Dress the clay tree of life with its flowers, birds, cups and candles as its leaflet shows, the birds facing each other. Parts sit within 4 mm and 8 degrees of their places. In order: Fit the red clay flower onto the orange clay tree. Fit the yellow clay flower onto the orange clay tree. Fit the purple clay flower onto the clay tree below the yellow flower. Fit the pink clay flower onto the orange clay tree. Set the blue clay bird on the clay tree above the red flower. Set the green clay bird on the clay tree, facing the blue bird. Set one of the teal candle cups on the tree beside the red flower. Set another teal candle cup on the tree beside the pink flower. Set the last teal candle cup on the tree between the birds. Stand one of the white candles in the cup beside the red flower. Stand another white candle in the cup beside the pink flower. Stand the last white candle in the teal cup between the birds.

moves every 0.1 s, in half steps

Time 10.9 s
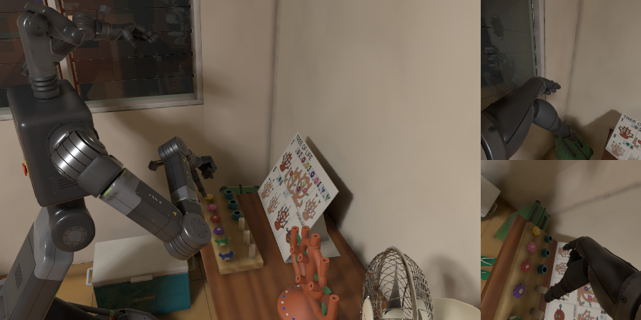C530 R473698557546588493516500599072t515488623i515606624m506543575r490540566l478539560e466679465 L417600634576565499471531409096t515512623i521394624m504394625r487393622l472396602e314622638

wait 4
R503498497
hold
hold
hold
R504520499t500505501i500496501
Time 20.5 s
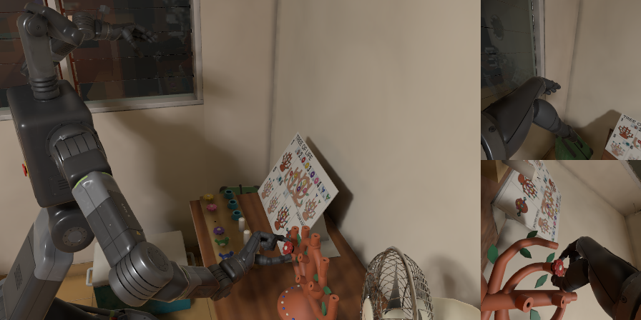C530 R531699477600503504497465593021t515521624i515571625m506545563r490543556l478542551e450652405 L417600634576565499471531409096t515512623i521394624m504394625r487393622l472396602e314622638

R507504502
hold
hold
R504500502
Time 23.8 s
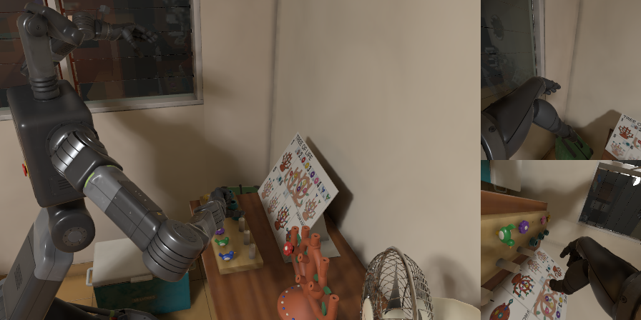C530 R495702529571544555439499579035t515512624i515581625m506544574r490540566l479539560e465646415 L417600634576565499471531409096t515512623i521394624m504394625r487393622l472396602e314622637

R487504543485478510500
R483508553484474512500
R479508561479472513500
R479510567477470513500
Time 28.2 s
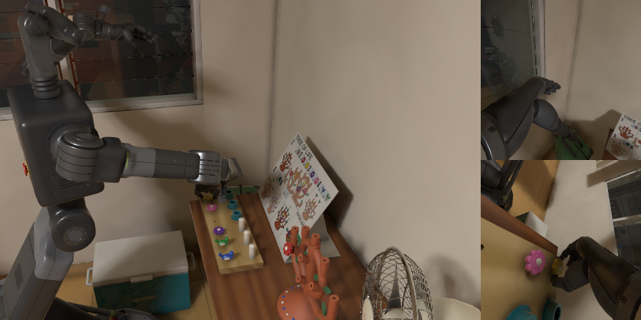C530 R470733591508587549401500515023t515520624i515572625m506544574r490540566l479539560e474650504 L417600635576565499471531409096t515512623i521394624m504394625r487393622l472396602e314622637

Rt501510498i501492498m500500497r500500497l501500497
hold
Rm500500497r500500497l501501497
Rm500500497r500500497l501501497
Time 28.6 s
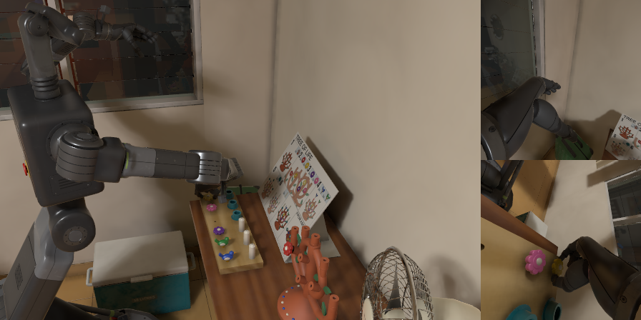C530 R470733591508587549401500515021t515522624i515571625m506544570r490540562l479539556e474650504 L417600635576565499471531409096t515512623i521394624m504394625r487393622l472396602e314622637

Rt501508499m500500497
R499488499m500500497r500500497l500500498
R499470499
R500452494m500500497r500501497l500500498
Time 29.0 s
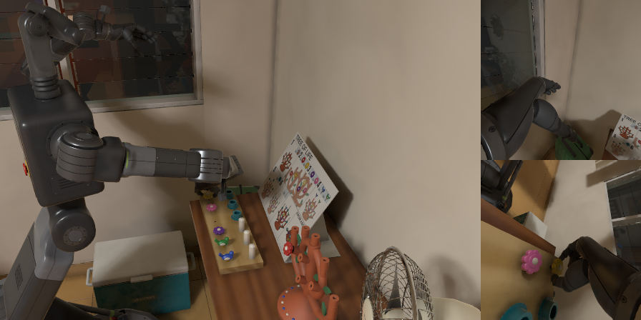C530 R470730591508587549401500515021t515521624i515571625m506544567r490540559l479540554e475648503 L417600635576565499471531409096t515512623i521394624m504394625r487393622l472396602e314622637

R504440489
R511436467503504500500
R519434437507508496500m500501498r499501499l500501499
R528440408512516492500
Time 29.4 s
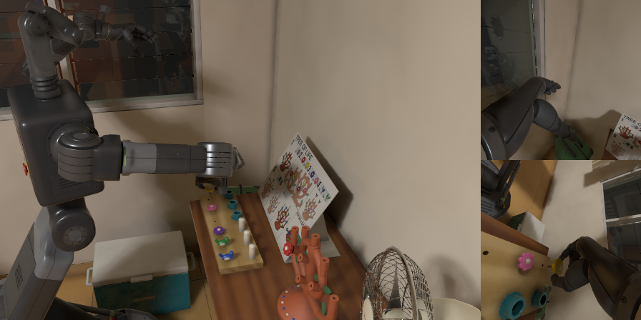C530 R473718583512585552402502519021t515522624i515571625m506544564r490541557l479540552e482639493 L417600635576565499471531409096t515512623i521394624m504394625r487393622l472396602e314622637

R532446394518522490500
R528458393520528490500m500500499r500501499l500501499
R526464397522530489500
R525468401522530486500
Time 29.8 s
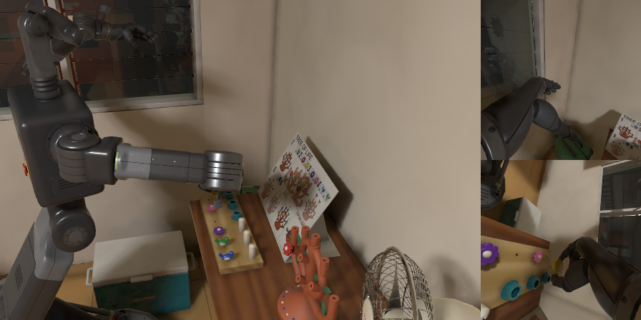C530 R480709563529576559408506538021t515522624i515571625m506545563r490542556l478542551e488630465 L417600634576566499471531409096t515512623i521394624m504394625r487393622l472396602e314622637

R526470408522530486500
R524476412523532487500
R524478415523532487500
R522482416522532486500
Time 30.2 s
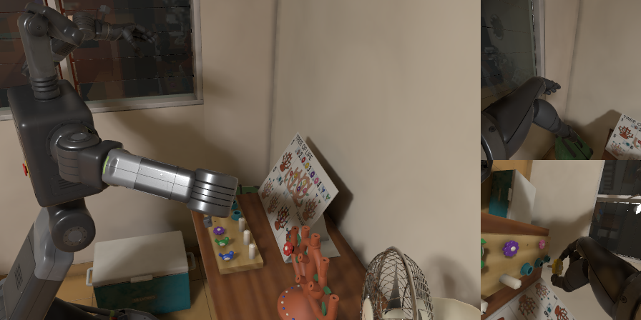C530 R486704546549562561419506558021t515522624i515571625m506545563r490542556l478542551e484629441 L417600634576565499471531409096t515512623i521394624m504394625r487393622l472396602e314622638

R522480422522530486500
R522482425522530486500
R524484425522532486500
R526484424524532484500e421546410
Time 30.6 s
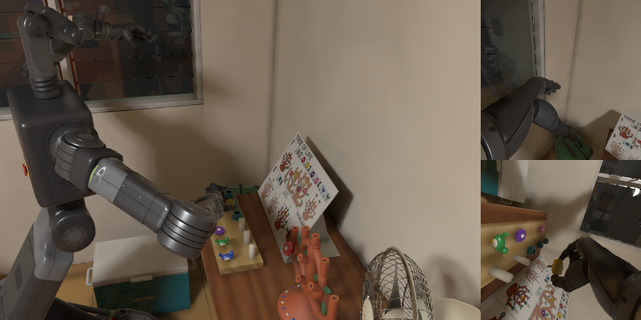C530 R491700530567548557434503575021t515522624i515571625m506545563r490542556l478542551e472636420 L417600634576565499471531409096t515512623i521394624m504394625r487393622l472396602e314622638

R526484424524532484500e427528426
R524482425524532484500e440508441
R524484428522532486500
R526484426524532484500
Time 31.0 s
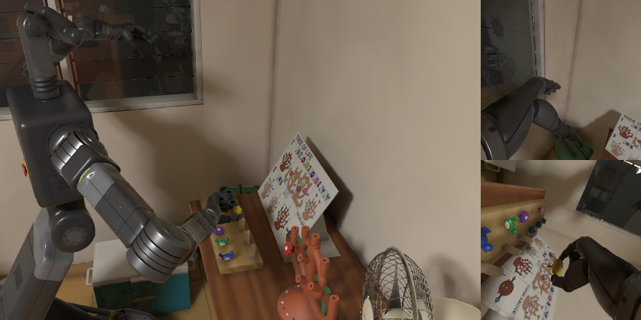C530 R497696515583532547452496588021t515522624i515571625m506545563r490542556l478542551e460639407 L417600634576565499471531410096t515512623i521394624m504394625r487393622l472396602e314623638

R526484424524532484500
R527484422522532486500
R530484420522532486500
R533484417524532484500
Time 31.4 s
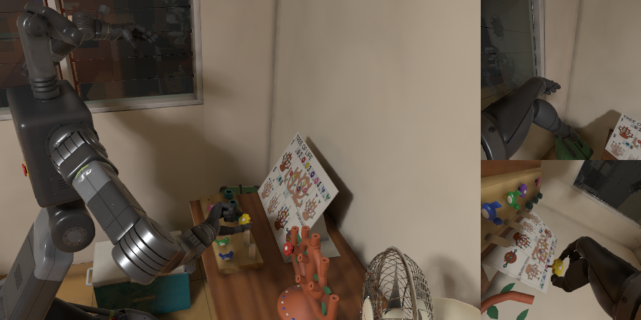C530 R503692499593517532471485594021t515522624i515571625m506545563r490542556l478542551e455635402 L417600634576565499471531410096t515512623i521394624m504394625r487393622l472396602e314622638

R535484413524532484500
R540482406522532486500
R544482402521532487500
R550482400518530487500
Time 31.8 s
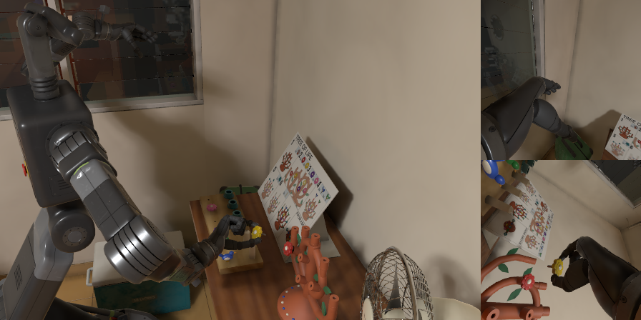C530 R511688479599505513489472595021t515522624i515571625m506545563r490542556l478542551e452632400 L417600634576565499471531410096t515512623i521394624m504394625r487393622l472396602e314622638

R553484400515524490500
R560486404512516492500
R563494417
R559502443
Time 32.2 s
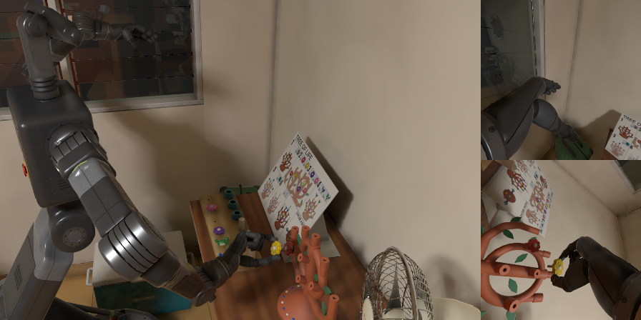C530 R521686462600500504496466594021t515522624i515571625m506545563r490542556l478542551e451629399 L417600634576565499471531410096t515512623i521394624m504394625r487393622l472396602e314622638

R550510472
R534510494
R515506502
hold
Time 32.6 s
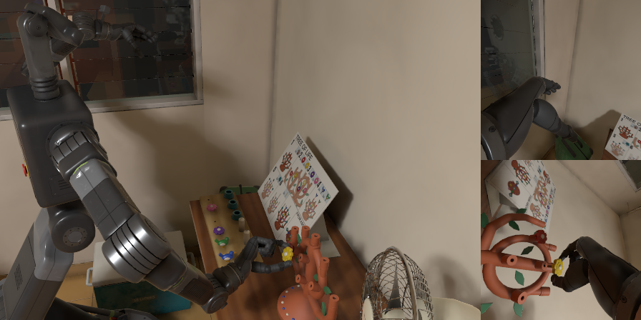C530 R528688458600500504496466594021t515522624i515571625m506545563r490542556l478542551e452631399 L417600634576565499471531410096t515512623i521394624m504394625r487393622l472396602e314622638

hold
hold
R501500501
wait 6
R501500504
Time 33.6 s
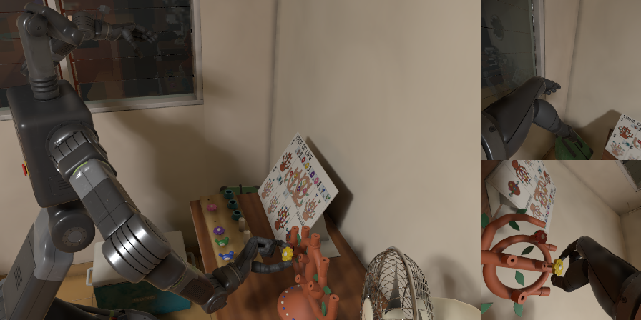C530 R528688458600500503497466594021t515522624i515571625m506545563r490542556l478542551e452631400 L417600634576565499471531410096t515512623i521394624m504394625r487393622l472396602e314622638

hold
hold
hold
R508500503497500503500t499508499r500501500
R515502505496498504500
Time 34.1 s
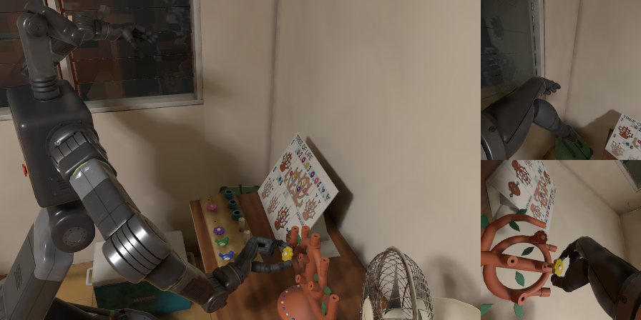C530 R529688459600500503497466594021t515521624i515571625m506545563r490542556l478542551e452631400 L417600634576565499471531410096t515512623i521394624m504394625r487393622l472396602e314622638

R520504504
R515506505
R510506505
R504502502
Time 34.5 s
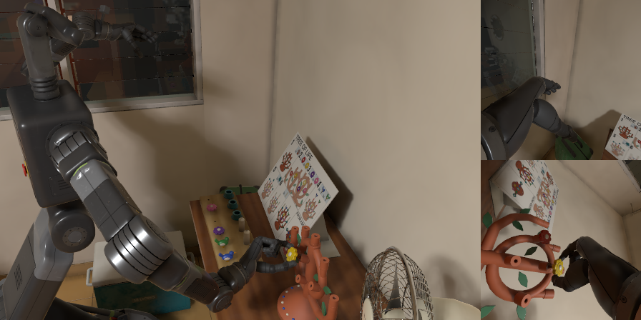C530 R531689460600501504496468595021t514521624i515571625m506545563r490543556l478542551e452632400 L417600634576565499471531410096t515512623i521394624m504394625r487393622l472396602e314622638

hold
Rt502508498i501493499
hold
R504500502
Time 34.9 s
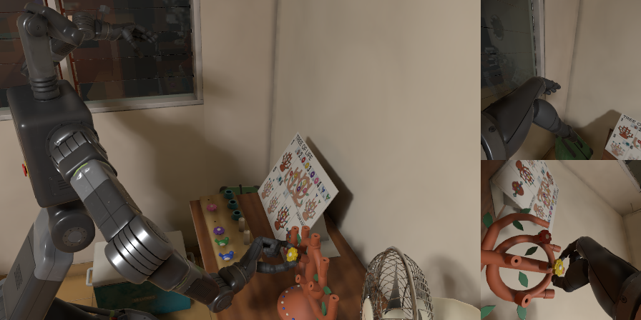C530 R531689460600501504496468595021t515522624i515571625m506545563r490543556l478542551e452632400 L417600634576565499471531410096t515512623i521394624m504394625r487393622l472396602e314622638

R511504504
R515506505
R515508505
R512506505
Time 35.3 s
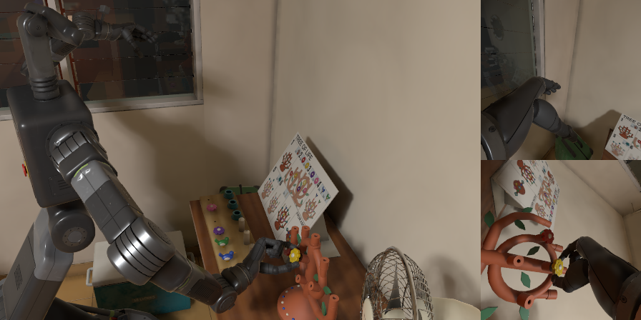C530 R534691460600501504496468595021t515522624i516571625m506545563r490543556l478542551e453634401 L417600634576565499471531410096t515512623i521394624m504394625r487393622l472396602e314622638

R508504503
R507504502
hold
hold
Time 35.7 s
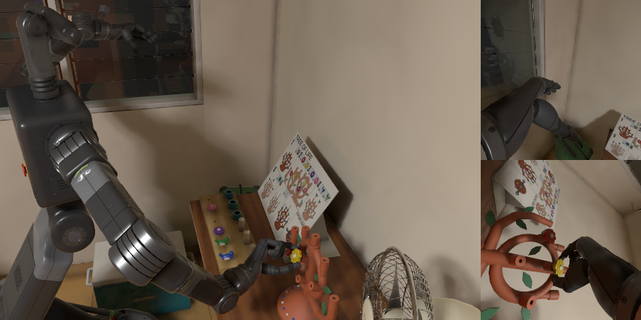C530 R535691460600501504496468595021t514522624i515571625m506545563r490543556l478542551e454635402 L417600634576565499471532410096t515512623i521394624m504394625r487393622l472396602e314622638

hold
R503500503t502506499i501494499
R501500501t501502500i500498500
R501500501t500499500i500501500
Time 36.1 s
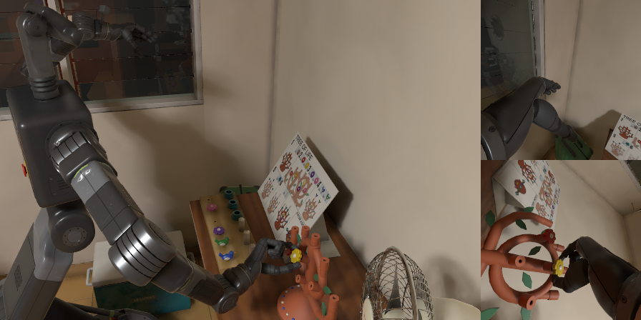C530 R534691460600501504496468595022t514521624i515571625m506545563r490543556l478542551e454635402 L417600634576565499471531410096t515512623i521394624m504394625r487393622l472396602e314622638

Rt500499500i500502500
Rt500498500i500502500
Rt500498500i500503500
Rt500496500i500505500m500500502r500499501l500499501
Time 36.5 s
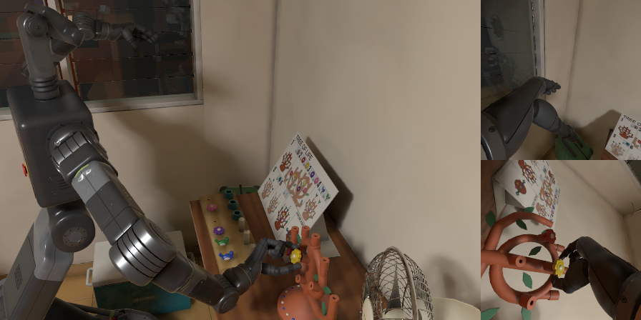C530 R535691460600501504496468595026t514518624i515574625m506545563r490543556l478542551e454635402 L417600634576565499471531410096t515512623i521394624m504394625r487393622l472396602e314622638

R499498501t501498500i500503500m500499505r500499504
R485490498t501495500i500506500m500500506l501498505
R466482498m500500506r500497504l500500504
R444480509499500501500m500500506r500499505l500499503
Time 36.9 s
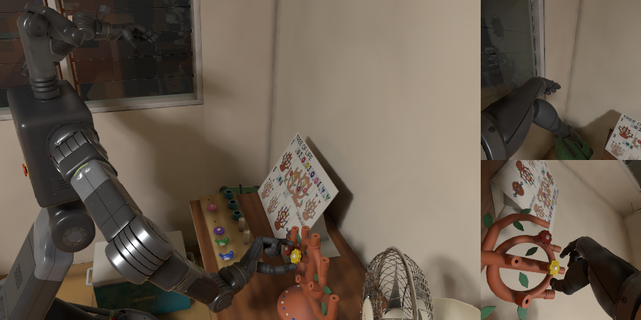C530 R532690460600501504496468595033t515514624i515580625m506544569r490541560l478540555e452632400 L417600634576565499471531410096t515512623i521394624m504394625r487393622l472396602e314622638

R430484530498500507500r500499505l500500502
R427494559496500517500m500499503
R431506582494500527500r500500502l501500502
R439518597494500535500m500500501
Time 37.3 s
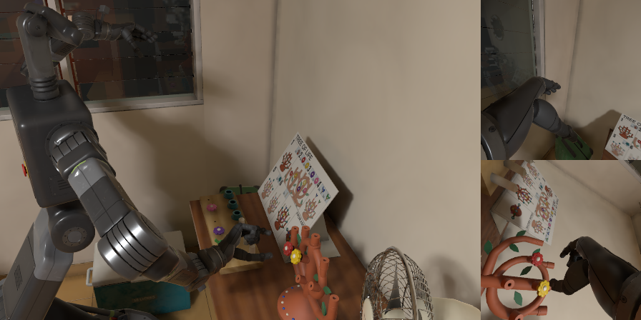C530 R516689472599515503501471596034t515513624i515581625m506543574r490540565l479540557e451628399 L417600634576565499471531410096t515512623i521394624m504394625r487393622l472396602e314622638

R447522597492500539500l500500502
R453522595493500541500
R456522589493500541500
R461522585492500542500e528532526
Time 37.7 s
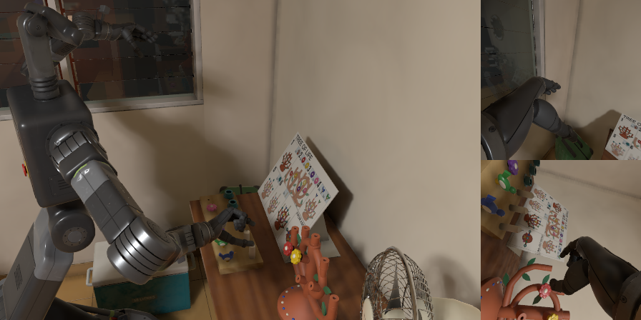C530 R506695490591541501509477597035t515513624i515581625m506544574r490540566l478540559e453634401 L417600634576565499471531409096t515512623i521394624m504394625r487393622l472396602e314622638

R465522584492498542500l501499501
R466522586492498542500
R465528584492500542500
R464528586492500542500
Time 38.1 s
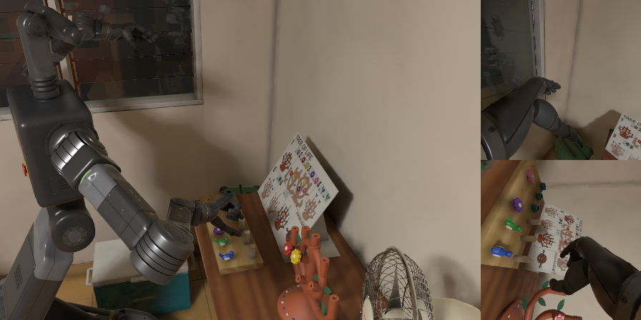C530 R499700505578562499513485598035t515513624i515581625m506544574r490540566l479539560e461642409 L417600634576565499471531410096t515512623i521394624m504394625r487393622l472396602e314622638

R465530587493500541500
R465534590493500541500e553542584
R463540597492500542500
R463546597493500538500
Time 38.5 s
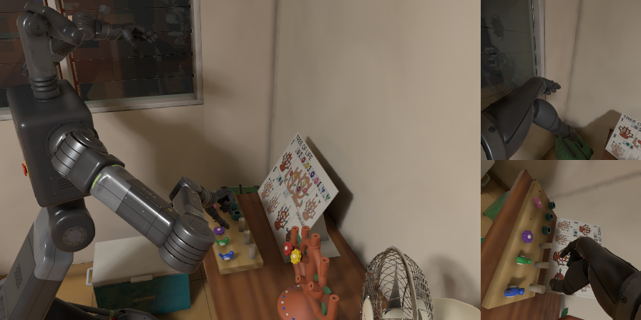C530 R491708523558581495516495599035t515513624i515581625m506544574r490540566l479539560e471651426 L417600634576565499471531409096t515512623i521394624m504394625r487393622l472396602e314622638

R463552594494500532500
R465560581497500521500
R472562562498500510500
R481558536e496538544
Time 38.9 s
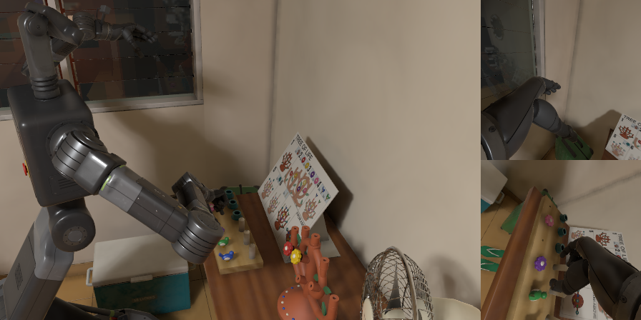C530 R482721540545589492516501599035t515513624i515581625m506544574r490540566l479539560e474661443 L417600635576565499471531409096t515512623i521394624m504394625r487393622l472396602e314622638

R492544515e494522521
R499526501
hold
R503500497
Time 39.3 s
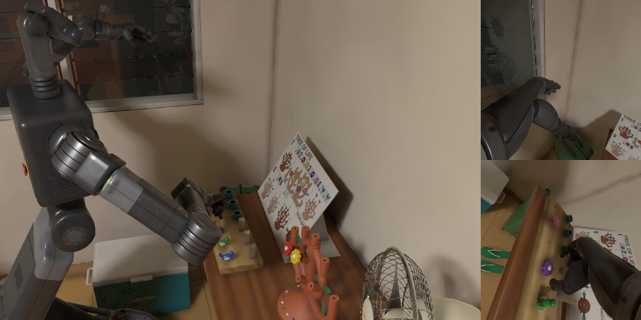C530 R482726541545589492516501599035t515513624i515581625m506544574r490540566l479539560e473665446 L417600634576565499471531409096t515512623i521394624m504394625r487393622l472396602e314623638

hold
hold
hold
hold
R500498497
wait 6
R500520497501502501500t500505500i500495500
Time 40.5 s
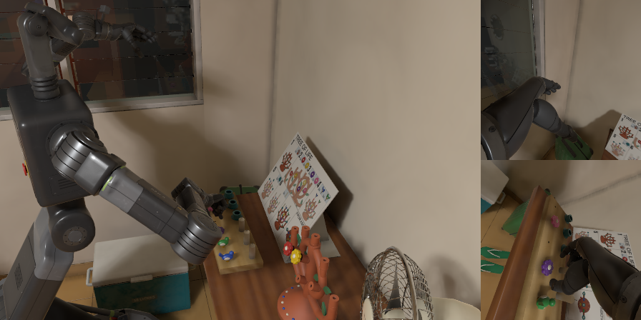C530 R482726541545589492516500599034t515513624i515581625m506544574r490540566l479539560e473664446 L417600634576565499471531409096t515512623i521394624m504394625r487393622l472396602e314623638

R500540497
R499542496i500495500
R500528497t500504500i500496500
R501514499i500496500
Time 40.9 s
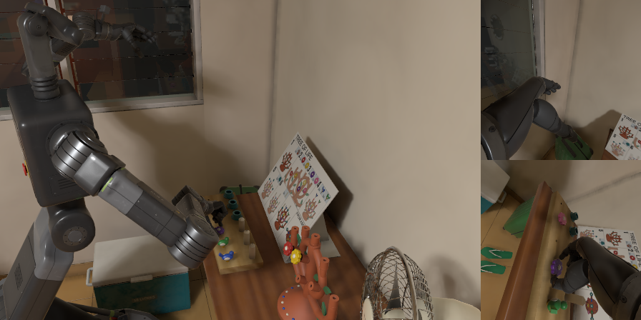C530 R482733541544589492517500598026t515519624i515575625m506544574r490540566l479539560e471667446 L417600634576565499471531409096t515512623i521394624m504394625r487393622l472396602e314623638

R501506499t500503500i500496500
Rt500503500i500496500
Rt500503500i500496500
Rt500500501i500499500
Rt500504499i500495499m500500499r500500499l500501499
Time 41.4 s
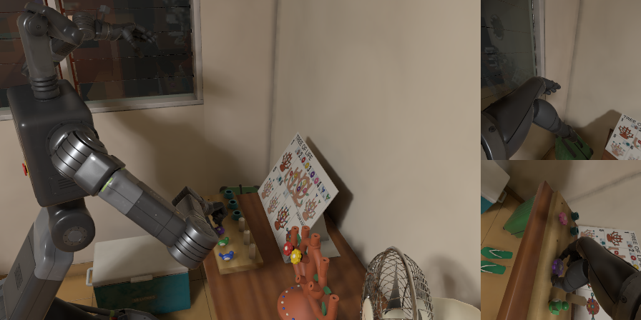C530 R482734541544589492517500598023t515520624i515572625m506544574r490540566l479539560e471668446 L417600634576565499471531409096t515512623i521394624m504394625r487393622l472396602e314623638

Rt501508499i501492499m500500497r500500497l500500497
Rl501500497
Rt501509499i501492499m500500497r500500497l501500497
Ri501491498m500500497r500500497l501501497
Rm500500497r500500497
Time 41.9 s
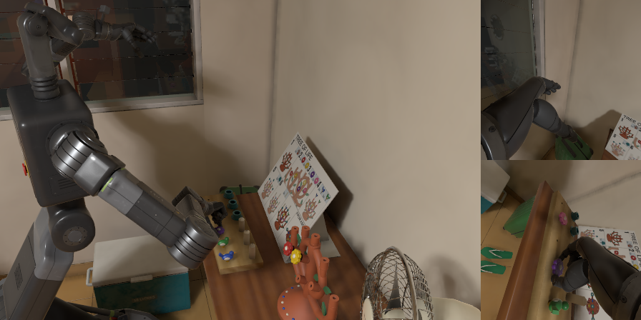C530 R482733541544589492517500598021t515521624i515571625m506544570r490540562l479539556e471668446 L417600634576565499471531409096t515512623i521394624m504394625r487393622l472396602e314623638

R501490499m500500497r500500497l500500498
R501472499m500500497r500500497l500500498
R499450496
R498438489m500500497r500501498l500501498
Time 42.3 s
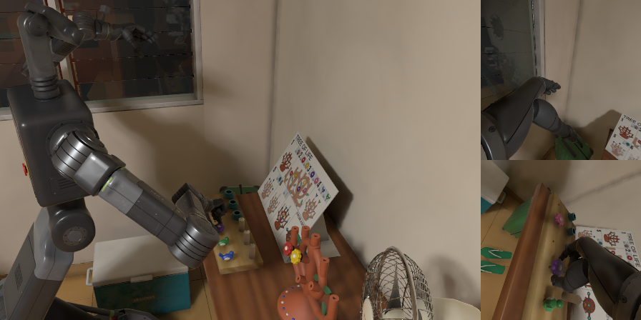C530 R482729541544589492517500599021t515521624i516570625m506544566r491540558l479540553e472666445 L417600634576565499471531409096t515512623i521394624m504394625r487393622l472396602e314623638

R495436467500500494500e509466465
R494436433504500486500e496462435
R497446403506500476500m500501498r499501499l500501499e478460405
R508456389508500466500e461458390
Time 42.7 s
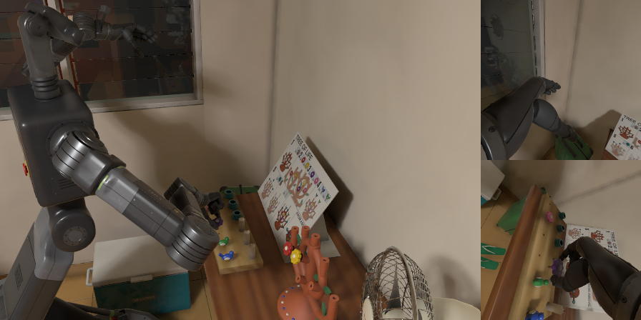C530 R481716530552585494517496598021t515521624i516570625m506544564r490541557l479541552e471659433 L417600635576565499471531409096t515512623i521394624m504394625r487393622l472396602e314623638

R517466386508500461500
R525476392508500458500r500502499
R532482400508500458500
R536486404508500458500
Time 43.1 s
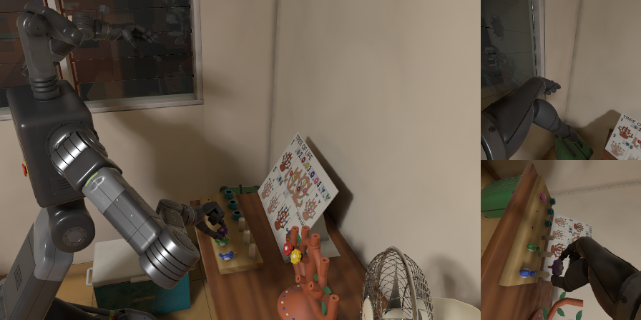C530 R486710508573568499515486598022t515521624i516570625m506545563r490543556l478542551e461650413 L417600634576565499471531410096t515512623i521394624m504394625r487393622l472396602e314622638

R540488409508500458500
R544490411508500458500
R548490412508500458500
R554490413508500458500
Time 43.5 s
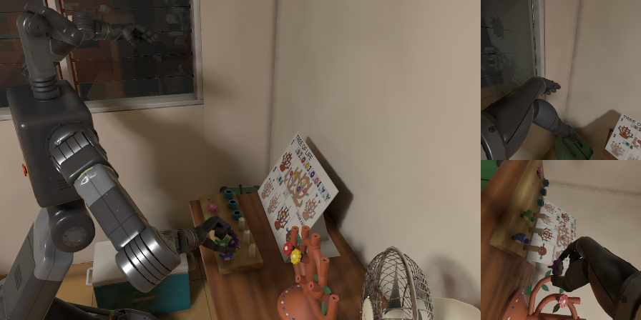C530 R495707491589545503509476597022t515521624i516570625m506545563r490543556l478542551e454641404 L417600634576565499471531410096t515512623i521394624m504394625r487393622l472396602e314622638

R558492411508500458500
R562494410508500458500
R569494409508500461500
R578496410506500465500
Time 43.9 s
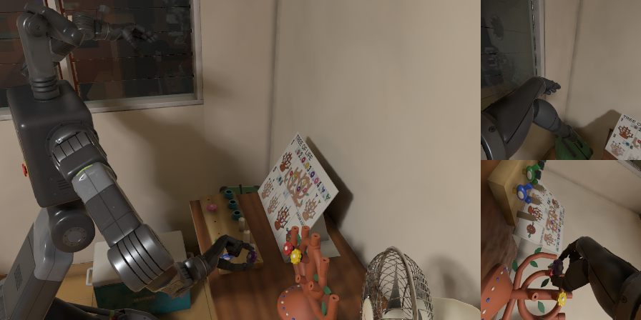C530 R508704473598518505501469595022t515521624i516570625m506545563r490543556l478542551e452638401 L417600634576565499471531410096t515512623i521394624m504394625r487393622l472396602e314622638

R582500417506500473500e507510507
R584508431502500485500e515512514
R574512456502502493500e513516515
R558514481
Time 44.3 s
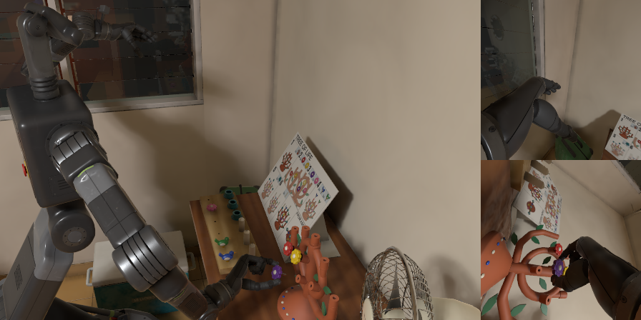C530 R524705459600505506496466594022t515521624i516570625m506545563r490543556l478542551e454640403 L417600634576565499471531410096t515512623i521394624m504394625r487393622l472396602e314623638

R536514498
R518506503
hold
hold
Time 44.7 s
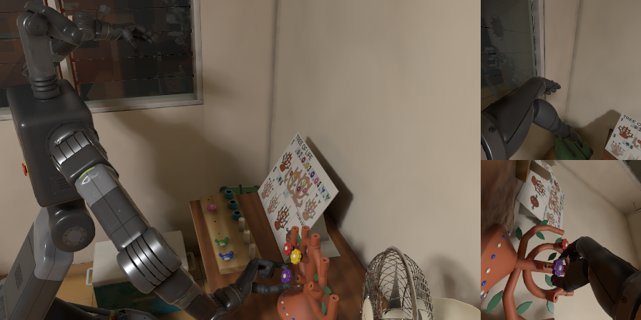C530 R529707458600505505497466594022t515521624i516570625m506545563r490543556l478542551e455643405 L417600634576565499471531410096t515512623i521394624m504394625r487393622l472396602e315623638

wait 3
R500500503
hold
hold
R501500501
hold
hold
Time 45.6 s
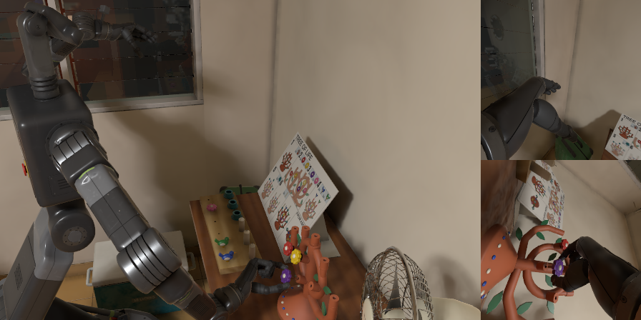C530 R528707459600505505497466594022t515521624i516570625m506545563r490543556l478542551e455643405 L417600634576565499471531410096t515512623i521394624m504394625r487393622l472396602e315623638

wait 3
R505500503503500500500
R512502505
R515504505503500500500
R514504507
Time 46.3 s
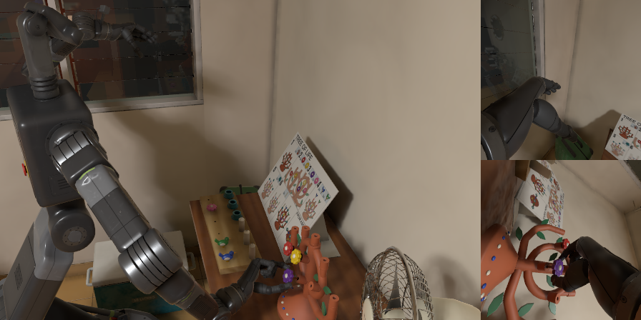C530 R530707459600505505497464593022t515521624i516570625m506545563r490543556l478542551e456645406 L417600634576565499471531410096t515512623i521394624m504394625r487393622l472396602e315623638

R508504503
hold
Ri500493499
R501498501
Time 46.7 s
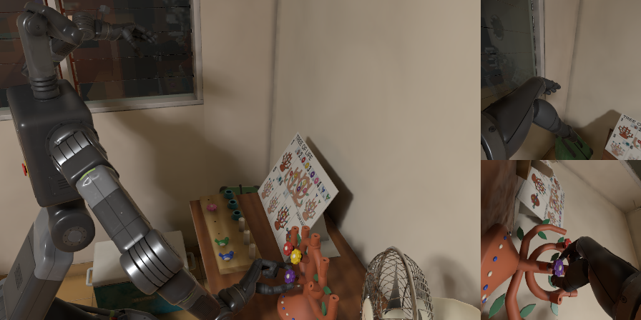C530 R531708460600505505497464593022t515521624i515570625m506545563r490543556l478542551e456645406 L417600634576565499471531410096t515512623i521394624m504394625r487393622l472396602e315623638

hold
R504500502
R510504502
R514506504
